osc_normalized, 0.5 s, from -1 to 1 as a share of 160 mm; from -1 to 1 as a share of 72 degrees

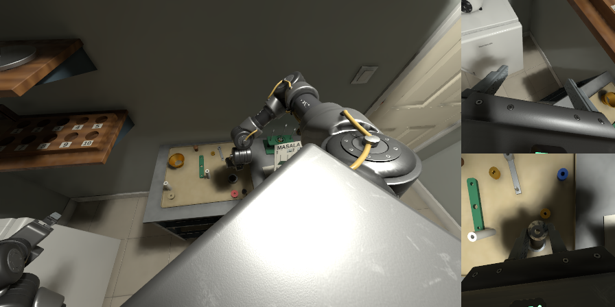R 427 -353 104, 34 -15 -93, -42 -91 0, 35. L 512 323 337, 69 21 -69, 29 -96 0, 110. Base. Head -41 54. Camera 106 -48 811, 45 -38 -81, -65 -76 0

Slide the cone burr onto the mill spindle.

[0.029, -0.667, 0.273, -0.001, -0.001, -0.090, 0.57, 0.000, 0.000, 0.000, 0.000, 0.000, 0.000, -1.00, 0.000, 0.000, 0.000, 0.000, 0.000]
